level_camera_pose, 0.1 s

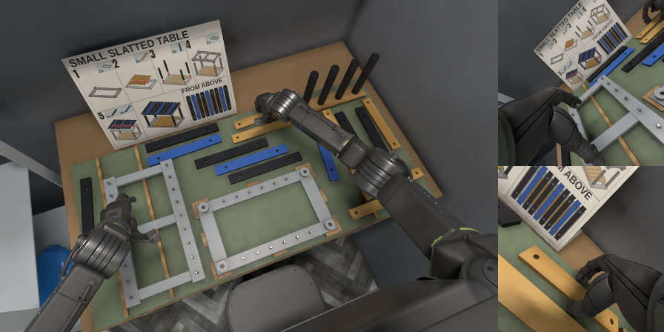R 60 816 525, 0 100 0, -38 0 92, 37, tips 13 14 105, 20 63 106, 5 64 105, -9 34 56, -18 33 50. L -262 687 146, 0 100 0, 35 0 -94, 81, tips 13 11 103, 20 -89 104, 6 -89 105, -8 -34 55, -18 -33 50. Base. Camera 847, 2 92 38, 100 -2 0
R515704381500600500462500592037t500500500i500500500m500500500r500500500l500500500 L434672286500600500535500406081t500500500i500500500m500500500r500500500l500500500 B500500500

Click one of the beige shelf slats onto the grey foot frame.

R515705381500600500462500592037l501500500 Lr500500501l500500501
